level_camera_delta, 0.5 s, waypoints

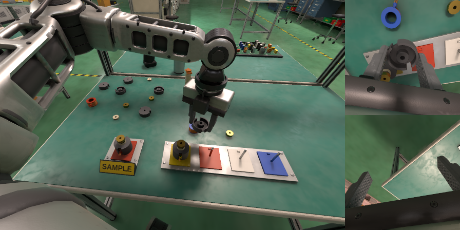R 469 120 -60, -1 100 0, -82 -1 58, 110. L 84 307 277, -1 100 1, 84 1 -54, 48. Base. Head 24 45. Camera 401, 0 70 71, 100 0 0

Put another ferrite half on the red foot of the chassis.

R500500500500499500500 L528508440499532499497 B500500500 E499500
